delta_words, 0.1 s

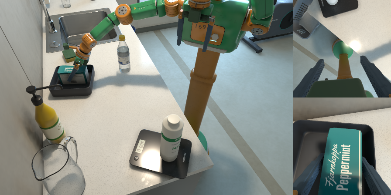R -394 714 856, -56 82 -6, -6 3 100, 75. L 155 397 633, 0 100 0, -90 0 44, 80. Camera 762, 0 72 69, 100 0 0

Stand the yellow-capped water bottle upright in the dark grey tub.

R up 1 tipaway 0 L right 0 tipaway 0
